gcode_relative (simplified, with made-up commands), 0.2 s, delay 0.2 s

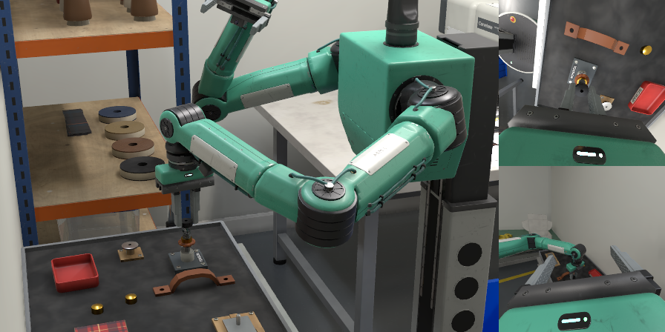R 448 -31 476, 53 84 -11, 81 -46 36, 110. L 592 189 108, 0 0 -100, 98 20 0, 25. Camera 792 1690 817, -20 -91 -37, -98 22 -1

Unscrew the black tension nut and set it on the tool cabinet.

T2 G91 G1 X-0.9 Y-5.4 Z19.6 A0.0 B0.0 C0.0 S13.3
